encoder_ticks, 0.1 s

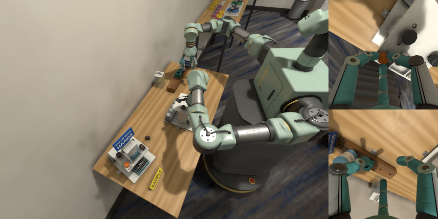R joints 90 65 -81 106 -130 123 106, 453 -381 197, 0 0 -100, 30 95 0, 63, tips 0 -40 146, 35 20 146, -34 20 147. L joints 87 16 -82 108 -133 121 5, 427 11 172, 0 0 -100, 71 -71 0, 21, tips 0 18 145, 16 -9 146, -16 -10 146. Torso joints 305. Base. Camera 494 548 884, 11 -60 -79, -99 -9 -7
3066,2787,1131,3250,565,3442,3256,63,0,-40,146,35,20,146,-34,20,147,3035,2229,1115,3273,540,3425,2106,21,0,18,145,16,-9,146,-16,-10,146,305,0,0,2048

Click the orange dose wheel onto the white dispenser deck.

3066,2788,1131,3251,565,3442,3256,63,0,-40,146,35,20,146,-34,20,146,3089,2233,1116,3238,591,3432,2003,24,0,22,145,20,-11,146,-20,-12,146,306,0,0,2048
